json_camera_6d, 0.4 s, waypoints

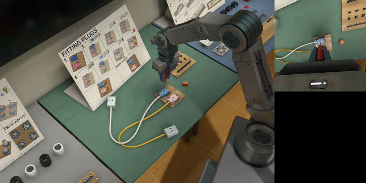R 119 -61 1435, 2 65 76, 78 -48 39, 20. Base. Camera 1932, -2 -65 -76
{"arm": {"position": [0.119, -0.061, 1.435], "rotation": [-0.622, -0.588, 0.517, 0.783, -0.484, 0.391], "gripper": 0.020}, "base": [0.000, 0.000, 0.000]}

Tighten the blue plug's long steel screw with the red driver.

{"arm": {"position": [0.119, -0.061, 1.436], "rotation": [0.327, -0.726, 0.605, 0.945, 0.235, -0.228], "gripper": 0.014}, "base": [0.000, 0.000, 0.000]}
